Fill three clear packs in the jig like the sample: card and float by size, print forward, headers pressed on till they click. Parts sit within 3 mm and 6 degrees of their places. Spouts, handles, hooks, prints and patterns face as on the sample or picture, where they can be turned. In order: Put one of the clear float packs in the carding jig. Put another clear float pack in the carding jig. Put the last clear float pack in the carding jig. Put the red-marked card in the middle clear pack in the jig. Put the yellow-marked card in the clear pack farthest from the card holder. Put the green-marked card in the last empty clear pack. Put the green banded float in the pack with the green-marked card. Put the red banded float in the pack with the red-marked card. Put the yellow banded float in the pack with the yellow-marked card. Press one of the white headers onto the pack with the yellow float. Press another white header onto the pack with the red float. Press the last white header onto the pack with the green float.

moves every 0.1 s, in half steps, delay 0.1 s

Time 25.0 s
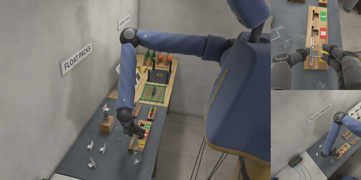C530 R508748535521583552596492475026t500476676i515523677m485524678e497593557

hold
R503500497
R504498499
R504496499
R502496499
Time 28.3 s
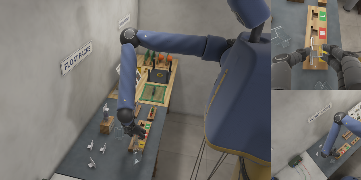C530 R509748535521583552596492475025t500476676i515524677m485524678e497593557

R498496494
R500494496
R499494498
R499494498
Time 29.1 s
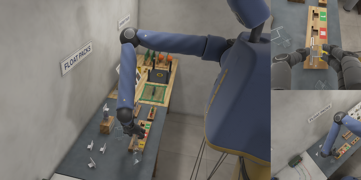C530 R508748535521583552596492475026t500476676i515524677m485524678e497593557

R501500497
hold
R501500497
hold
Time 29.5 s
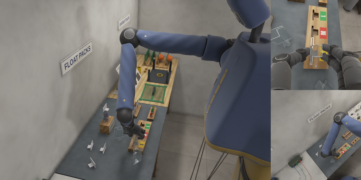C530 R508748535521583552596492475026t500476676i515524677m485524678e497593557

hold
R503500497
hold
R500496500
R499494498
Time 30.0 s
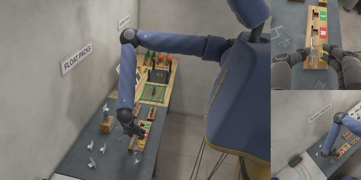C530 R508748535521583552596492475026t500476676i515524677m485524678e497593557

R501498497
R502500495
R503500497
R503500497
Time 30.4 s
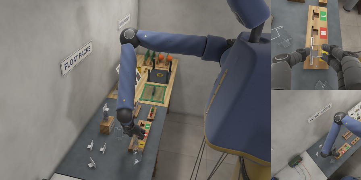C530 R508748535521583552596492475026t500476676i515524677m485524678e497593557

R501502497
R498498501
R502496499
R504498499
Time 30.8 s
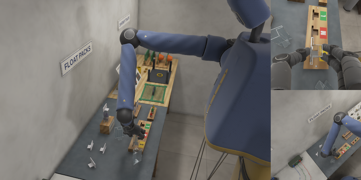C530 R508748535521583552596492475026t500476676i515524677m485524678e497593557

hold
R501500497
hold
R502500499
R501498502
hold
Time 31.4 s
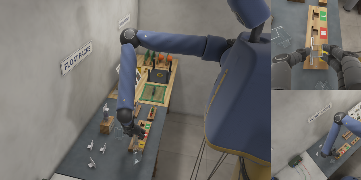C530 R508749535521583552596492475025t500476676i515524677m485524678e497593557

R502498499t500503500i500497500m500496499
hold
R501500497
hold
R502500499
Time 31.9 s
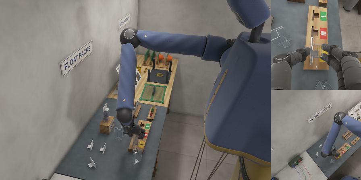C530 R508748535521583553596492475026t500476677i515524678m485524678e497593558

R504496500
R505496502
R504496500
R505494496
R505496496
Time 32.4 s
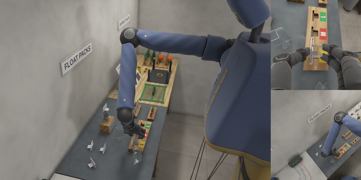C530 R508748536521583552596492475026t500475677i515524678m485523678e497593558

R502496495
R502494495
hold
R503498497
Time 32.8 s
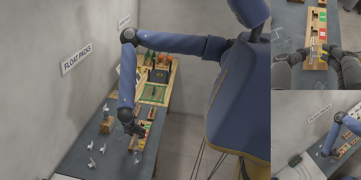C530 R509748535521583552596492475026t500475677i515523678m485523678e497593558

hold
R501500497
R501500497
hold
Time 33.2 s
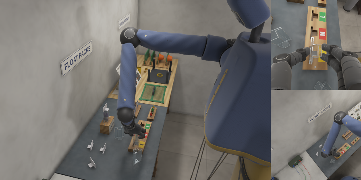C530 R509748535521583552596492475026t500475677i515523678m485523678e497593558

hold
R501500497
hold
hold
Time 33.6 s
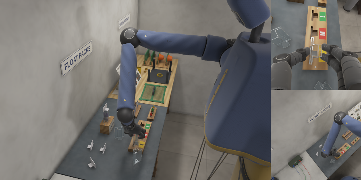C530 R509748535521583552596492475026t500475677i515523678m485523678e497593558

R501500497
R502498499
R503496497
R502496495
hold
R500494496
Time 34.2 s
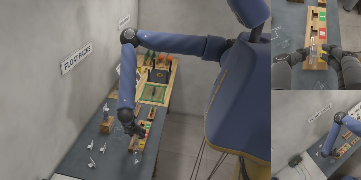C530 R509748535521583552596492475026t500475677i515523678m485523678e497593558

R500494496
hold
hold
R501500497
Rt500505498m500498499
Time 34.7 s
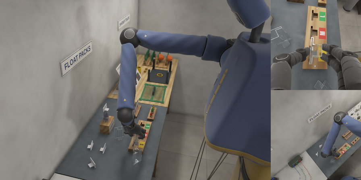C530 R509748535521583552596492475026t500475677i515523678m485523678e497593558

hold
R501498497
R501500497
hold
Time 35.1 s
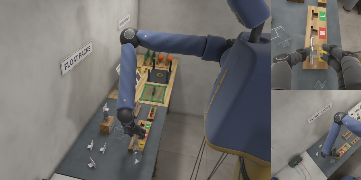C530 R509748535521583552596492475026t500476676i515524678m485524677e497593558

hold
R501500497
hold
R504500499
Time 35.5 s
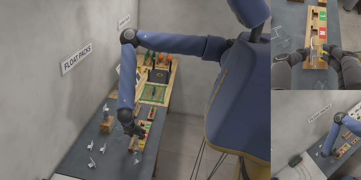C530 R509748535521583552596492475025t500476676i515524678m485524677e497594557

R501500497
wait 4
R501498497
R501496497
R501496497
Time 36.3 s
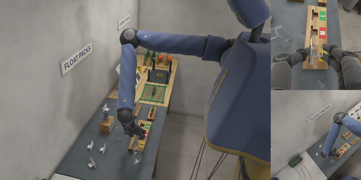C530 R509748535521582553596492475025t500476676i515524678m485524677e497594557

hold
R501498497
R501500497
hold
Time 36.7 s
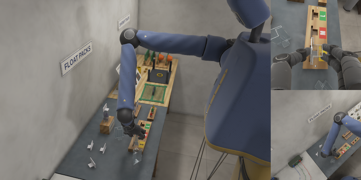C530 R509748534521583552596492475025t500476676i515524678m485524677e497594557

R501500497
hold
R504502499
hold
R501500497
R501498497
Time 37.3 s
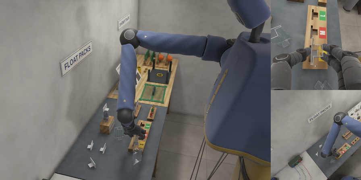C530 R509749534521582553596492475025t500477676i515524678m485524677e497594557

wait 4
R501498497t500502500i500495499
R497496499
R497496497
R500496496
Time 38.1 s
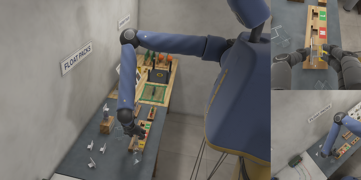C530 R508748534521583552596492475026t500476676i515523678m485524677e497594557

R501494497
R499496498
R499498498
R501500497
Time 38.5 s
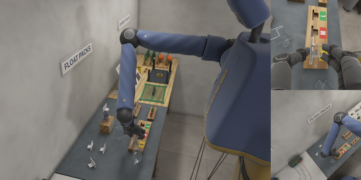C530 R508748534521583552596492475026t500475677i515523678m485524677e497593558

hold
R501500497
hold
R502500499
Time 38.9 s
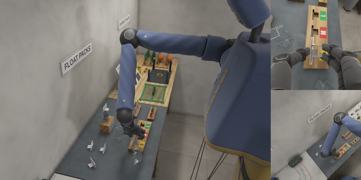C530 R508748534521583553596492475026t500475677i515523678m485524677e497594557

Rt500505499i500497499m500498500
R502498499
R499496498
R500496500
R498494501
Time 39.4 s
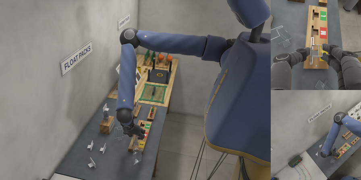C530 R508748534521583552596492475026t500476677i515524678m485524678e497594558

R500494500
hold
hold
R501496497
R501492497
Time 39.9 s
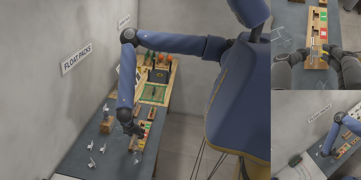C530 R507748535521583552596492475026t500476677i515524678m485524678e497593558

R501488497
hold
R502494499
R502496499502500499500
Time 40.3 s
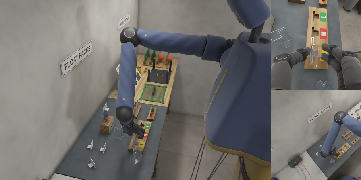C530 R507746535521583552596492475026t500476677i515524678m485524678e497592558

hold
hold
R503500497499500503500
R506502498500500504500
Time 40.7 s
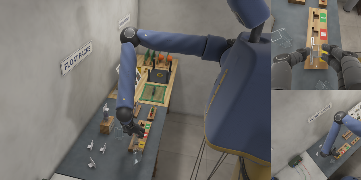C530 R507746535521582553596492475026t500476677i515524678m485524678e497592558

R506504498500500506500
R506504498499500507500
R503504497
R501504497
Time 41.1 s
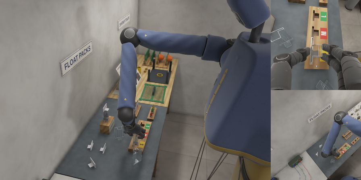C530 R508748535518583552597495475026t500476677i515524678m485524678e497593559

R501506497
R501508497
R501496497
hold
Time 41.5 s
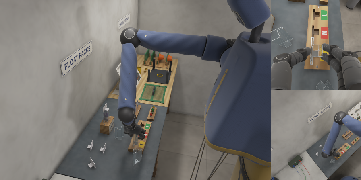C530 R508749535517584552597496475025t500476677i515524678m485524678e497594559

hold
hold
hold
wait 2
R503498497
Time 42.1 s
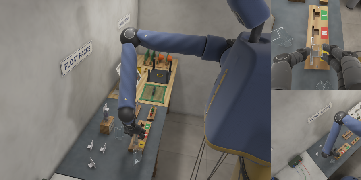C530 R508748535517584552597496475026t500476677i515524678m485524678e497593559

R501500497
R501500497
R501500497
hold
R501500497
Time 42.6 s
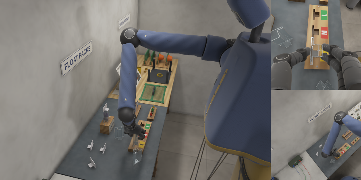C530 R508749535517584552597496475026t500476677i515524678m485524678e497594559

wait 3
R501496497
R504494499
R504496499
R501496497
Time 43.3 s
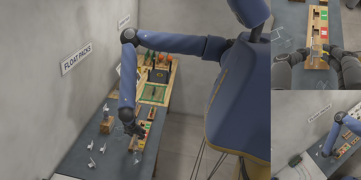C530 R508749535517584552597496475026t500476677i515524678m485524678e497594559

R500494494
hold
R501498497
hold
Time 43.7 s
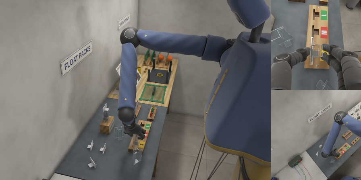C530 R508748535517584552597496475026t500476677i515524678m485524678e497593559

R501500497
hold
R501500497
hold
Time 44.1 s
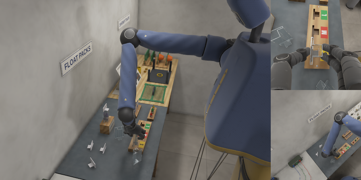C530 R508749535517584552597496475026t500476677i515524678m485524678e497594559

hold
R503500497
hold
R501500497
hold
R502498499
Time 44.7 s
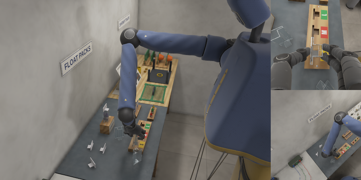C530 R508749535517584552597496475025t500476677i515524678m485524678e497594559

R500496500
hold
R500494500
R503494501
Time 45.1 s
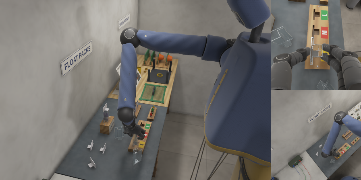C530 R508749535517584552597496475026t500476677i515524678m485524678e497594559

hold
hold
R501498497
R501500497
R501500497
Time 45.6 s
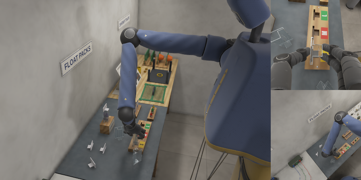C530 R508749536517584552597496475026t500476677i515524678m485524678e497594560

hold
R501500497
hold
hold
R501498497
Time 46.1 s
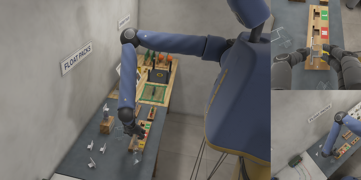C530 R508749536517584552597496475026t500476677i515524678m485524678e497594560

R501500497
hold
R501502497
hold
R503500497
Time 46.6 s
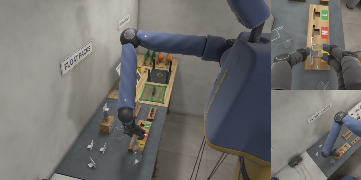C530 R508750536517584552597496475026t500476677i515524678m485524678e497594560

R503500497
hold
R501500497
R501500497
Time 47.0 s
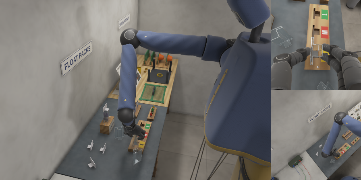C530 R508750535517584552597496475026t500476677i515524678m485524678e497595559

R501502497
hold
R502500499
R502500499
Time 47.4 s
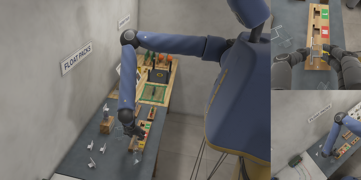C530 R508751535517584552597496475026t500476677i515524678m485524678e497596559

R503500497
R503500497
R501500497
R501500497
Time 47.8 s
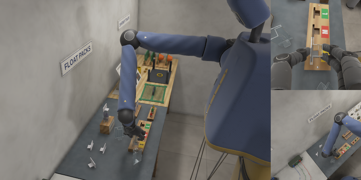C530 R508752536517584552597496475026t500476677i515524678m485524678e497596559

R501500497
R501500497501500502500
R501500497
R501500497
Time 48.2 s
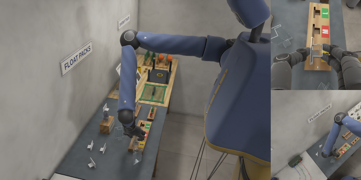C530 R508752536517584552597496475026t500476677i515524678m485524678e497596559

R501500497
R501500497
R501500497
R501500497
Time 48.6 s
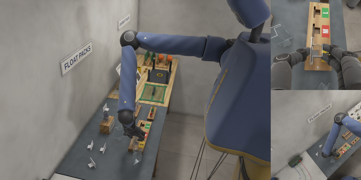C530 R508753535517584552597496475026t500476677i515524678m485524678e497597559

R502500499
R502500499
R501500497
R501500497
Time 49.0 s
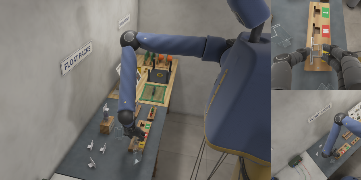C530 R508753536517584552597496475026t500476677i515524678m485524678e497597559

R501502497
hold
R502502499
hold
R502500499
hold
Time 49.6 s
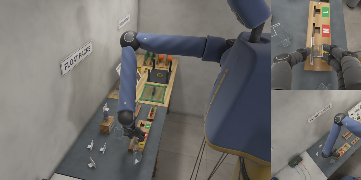C530 R508753535517584552597496475025t500476677i515524678m485524678e497598559

R501500497
R501500497502500499500
hold
hold
R502498499
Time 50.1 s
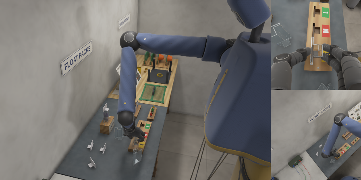C530 R508753535517583553597496475025t500476677i515524678m485524678e497598558

hold
R501498497
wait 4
Rt500504498m500498500
Rt500502499i500498500m500499500
Rt500499500i500501500m500501500
Rt500498500i500502500m500502500
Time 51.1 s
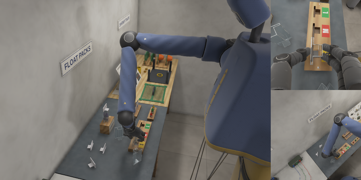C530 R508753535517583553597496475027t500475677i515525678m485525678e497598558

Rt500497500i500503500m500503500
Rt500496500i500504500m500504500
Rt500493500i500506500m500505500
Ri500504500m500503500
Rm500502500
